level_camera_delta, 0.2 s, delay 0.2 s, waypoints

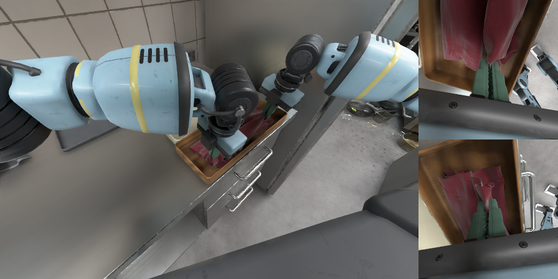R 198 342 418, -13 98 14, 65 20 -73, 4. L 14 343 253, -12 98 14, 65 18 -74, 3. Base. Head -14 49. Camera 398, 0 75 66, 100 0 0

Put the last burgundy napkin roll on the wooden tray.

R512514488514501513496 L510514488515501512497 B500500500 E501500
